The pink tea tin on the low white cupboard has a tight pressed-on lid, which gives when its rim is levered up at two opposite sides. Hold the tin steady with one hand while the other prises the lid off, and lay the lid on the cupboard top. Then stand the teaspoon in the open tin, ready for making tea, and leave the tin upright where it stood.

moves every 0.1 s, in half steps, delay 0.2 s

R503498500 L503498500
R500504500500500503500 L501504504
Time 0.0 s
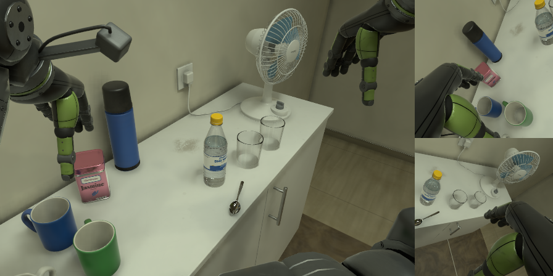C532 R554552368501600500486500599096t515488623i521606624m504606625r487607622l472604602e634513352 L450565343500600501513501401096t515512623i521394624m504394625r487393622l472396602e444575272

R494510502499500506500 L499514508
R488524507497498513500 L495532519500498500500
R478538511495496519500 L488550533500496500500
R469552515493496526500 L484568544500494500500
R461562519492494532500 L480580552501494502500
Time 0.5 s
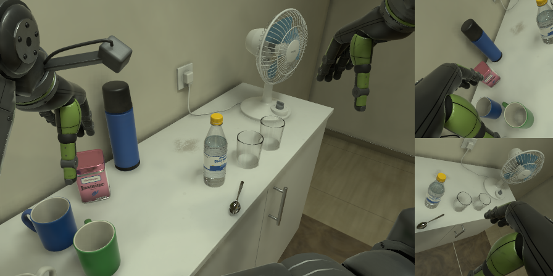C532 R551556369494600499485501599096t515488623i521606624m504606625r487607622l472604602e635515354 L449570346500600501514501401096t515512623i521394624m504394625r487393622l472396602e444577272

R458570521491494536500 L480584558501492502500
R458572521491494536500 L478580562500492500500
R457572520492494535500 L474564570500492500500
R457572520491494536500 L469548579501490502500
R457572520491494536500 L466530587501488502500
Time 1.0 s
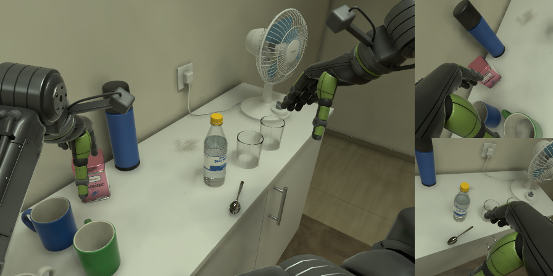C532 R539573374466593490479503598096t515488623i521606624m504606625r487607622l472604602e638528365 L443592362500600500520500402096t515512623i521394624m504394625r487393622l472396602e444579270

R457572520491496536500e499576534 L463514597501486502500
R457572520492496535500 L463506600501486502500
R457572520492494535500 L463504600501486502500
R454574519492494538500 L463510594501486502500
R455574521492496538500 L468520588503488500500e525450591
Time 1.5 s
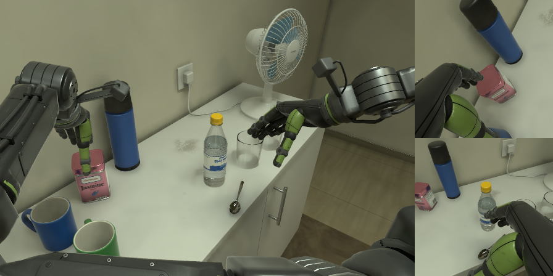C532 R525592380439577480473504596096t515488623i521606624m504606625r487607622l472604602e638548374 L433599387500600499531499405096t515512623i521394624m504394625r487393622l472396602e443563286

R455574521491496536500 L474530573503492500500e528462578
R454574519492496535500 L480534555e524480568
R457568517494496533500 L489532537503498503500e518492550
R463560515494496531500e481624477 L495522522e512496534
R473544511495498522500e483604473 L499510511
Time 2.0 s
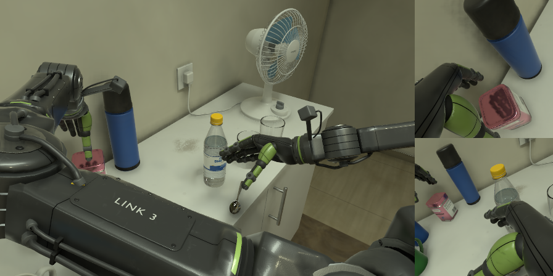C532 R512611385419551471467502594096t515488623i521606624m504606625r487607622l472604602e636580378 L425607407501600499538499407096t515512623i521394624m504394625r487393622l472396602e449552308

R485530510497500515500e485574476
R492514506e490540485
hold
hold
hold
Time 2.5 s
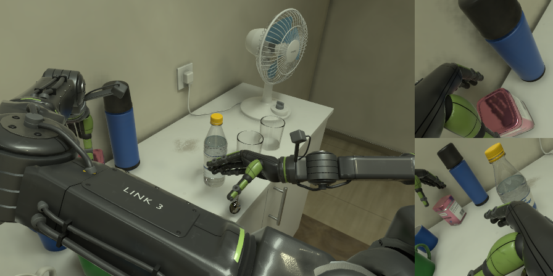C532 R506620387413538467465500594096t515488623i521606624m504606625r487607622l472604602e633602372 L425609409500600500538500407096t515512623i521394624m504394625r487393622l472396602e451551312

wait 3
R503496497 L505494496
R505496496 L506494495
hold
L503496497
hold
hold
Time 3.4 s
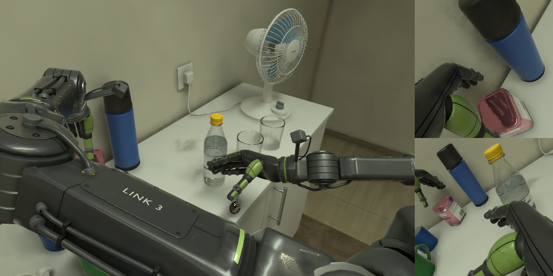C532 R506620387413538468465500594096t515488623i521606624m504606625r487607622l472604602e633602372 L425609409500600500538500407096t515512623i521394624m504394625r487393622l472396602e451551312

L503502497
L502506499500502500500
L500516500500504500500
L498524501500506500500e503506513
L497532500500508500500e505502516
L498536501500508500500e505508516
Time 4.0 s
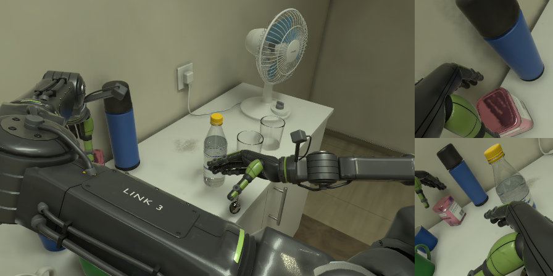C532 R506620387413538468465500594096t515488623i521606624m504606625r487607622l472604602e633602372 L425611409500600500537500407096t515512623i521394624m504394625r487393622l472396602e451552313

L500534500e503514513
L500526497e502510509
L500516497e502506509
L503510497e502502506
Le502500506
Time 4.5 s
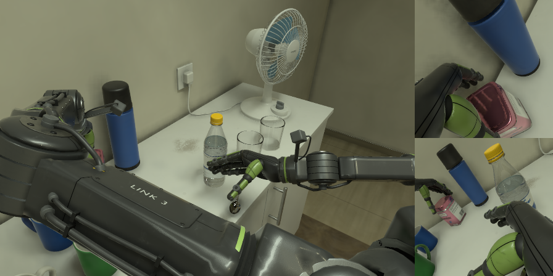C532 R506620387413538468465500594096t515488623i521606624m504606625r487607622l472604602e633603372 L424620410500600499532499405096t515512623i521394624m504394625r487393622l472396602e452554316

R502498499
hold
hold
Lt500491501i500509501m500509500r500510500l500507504
Lt500489501i500512501m500512500r500512500l500509505
Lt500488501i500514501m500512500r500512500l501509504
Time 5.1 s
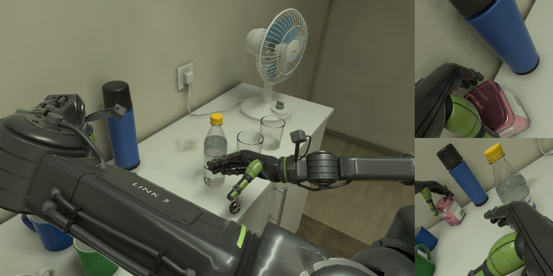C532 R506620387413538468465500594096t515488623i521606624m504606625r487607622l472604602e633602372 L424622410500600499532500405096t515512623i521394624m504394625r487393622l472396602e452553316

Lt500491500i500511500m500512500r500512500l501510504
Lt500497500i500500501m500499500r500506500l500505502
Lt500487501i500504501m500501500l500502501
Lt500473501i500510501m500502500r500502500
Lt501465499i499517500m500508500r500505500
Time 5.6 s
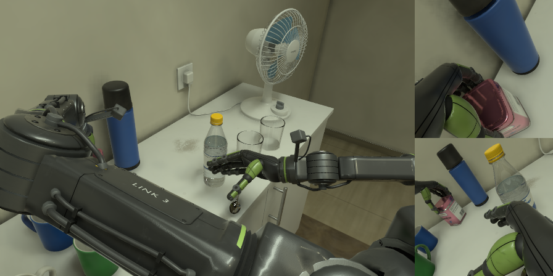C532 R506620387413538468465500594096t515488623i521606624m504606625r487607622l472604602e633602372 L424622410500600500532500405079t516502624i521408626m504408625r487410622l472409608e452554316

L503494497t501468498
L503490497t501468497i499519499m500509499l500501500
L507480496
L512466493i500519500r501506500
L523460487t500468497
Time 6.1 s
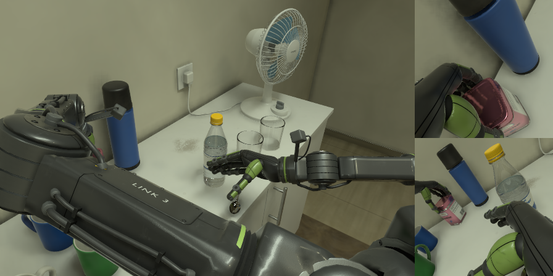C532 R506620387413538468465500594096t515488623i521606624m504606625r487607622l472604602e633602372 L424622410500600499532499405076t516498625i520407626m504407625r487408621l472409608e452553316

L539460476
L556466467
L573478456
L585490446500498500500
L593494443
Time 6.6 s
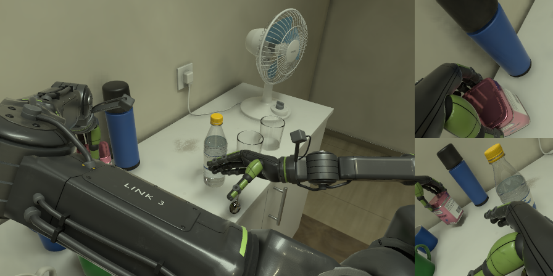C532 R506620387413538468465500594096t515488623i521606624m504606625r487607622l472604602e633602372 L431614405500600500532500405076t516498625i521407626m504407625r487409621l472409608e451547309

R497502497e493514495 L594496441
R491508495e487524490 L593498443499498498500
R481518492e475532485 L593498443t499469497
R469526487e463542476 L591496444
R456534481e453544474 L585500446
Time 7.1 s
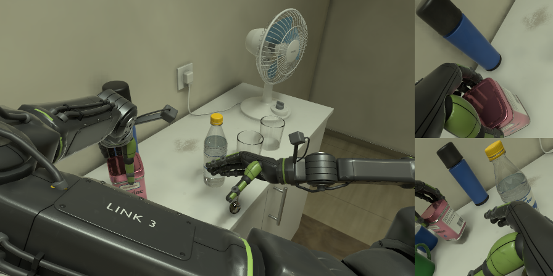C532 R505621387413538467465500594096t515488623i521606624m504606625r487607622l472604602e631605371 L454613390500600500534501406076t516498625i521407626m504407625r487409621l472409608e449542295

R451534478e446538475 L573506453499498498500e504494492
R450530479e445534470 L556512465
R452528480e445528470 L538518477
R455524480e450520474 L524526485
R458520483e453516477 L514526491
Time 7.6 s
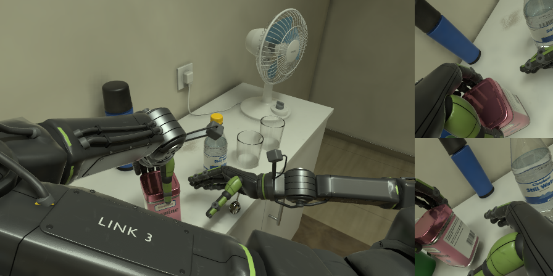C532 R493629382413538467465500594096t515488623i521606624m504606625r487607622l472604602e619615365 L474615378500600500535500406076t516498625i521408626m504407625r487409621l472409608e449541290

R460514483 L509520495
R467512485 L507514496
R474508487 L505506496
R484506490 L503500497
R492502494
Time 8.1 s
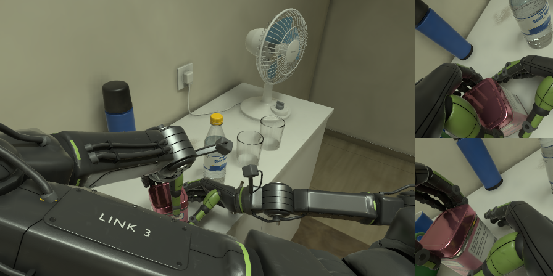C532 R481635378413538467465500594096t515488623i521606624m504606625r487607622l472604602e608619359 L477622376500600500535500406076t516498625i521408626m504407625r487409621l472409608e449543293

R497500497
hold
hold
hold
hold
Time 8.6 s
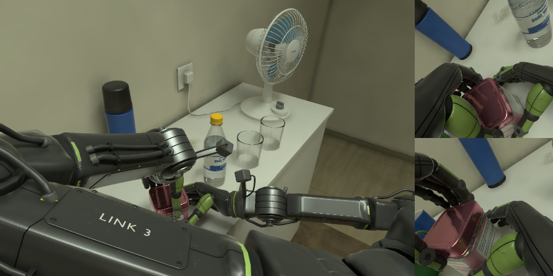C532 R478636377413538468465500594096t515488623i521606624m504606625r487607622l472604602e605619357 L478622376500600500535500406076t516498625i521408626m504407625r487409621l472409608e449543293

hold
L502498499
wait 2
Rt500509501i500491501m500491500r500491500l500493504
Rt500512501i500488501m500488500r500488500l500491505 Lt498469498m501508500r501506500
Rt500512501i500486501m500488500r500488500l500491504
Rt500512500i500489500m500488500r500488500l501490504 L502498499501500502500
Rt500499500i500490500m500488500r500488500l501492503
Rt500507501i500500501m500501500r500496500l500497501
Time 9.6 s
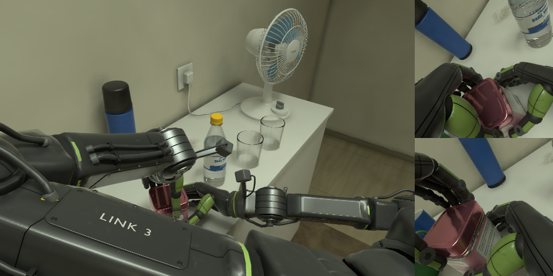C532 R478637377413538468465500594080t515498624i521592626m504594625r488594622l472595607e605620357 L477622376500600500535500406076t515498625i521408626m504407625r488409621l472409608e449543293

Rt501517501i500498501m500502500
Rt501531499i500492500m500500499
Rt502534497i500487499m500495499l500501500
Rt502533496i499485498m500493499r500499500l500499500
Ri499483499m500493500r500495500l500496501
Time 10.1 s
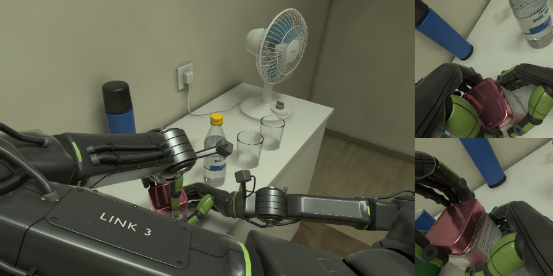C532 R478636376413538467465500594069t515504625i521588626m504589625r488589622l472590608e605620357 L477622376500600501535501406076t515498625i521407626m504407625r488408621l472409608e449543293

Rm500492500 L505498496500500500500
L505496493503500500500
Rt502532496r500495500 L505494493506500501500t500470498m500509500
L505492496507500502500
L505492496508500504500
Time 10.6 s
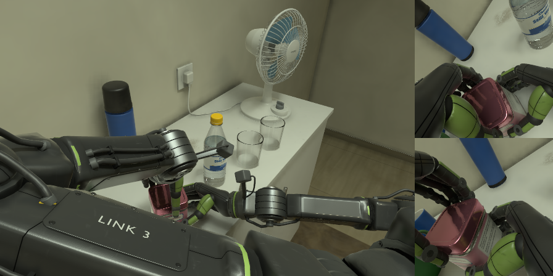C532 R478636376413538467465500594068t514504625i521587626m504588625r487588622l472587609e605620357 L477622376499600502535502406076t515498625i521407626m505407625r488408621l472409608e448544292

L505490496
L505490496
L503492497
L502492499496500498500t501470498
L502492499489500496500
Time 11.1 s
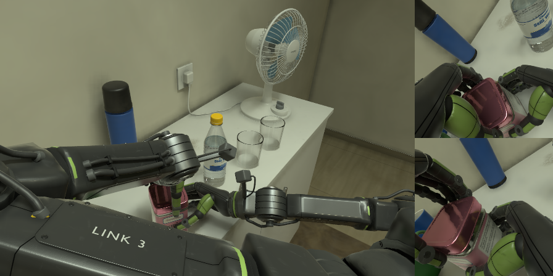C532 R478636377413538468465499594068t514505625i521587626m504588625r487588622l472587609e605620357 L477621376497600506535507407076t515498625i521407626m504407625r488408621l472409608e447546290

Rt504533496 L501490502486500496500
L503488500488500494500
L503486500492500496500
L503484497
L503480497501500502500
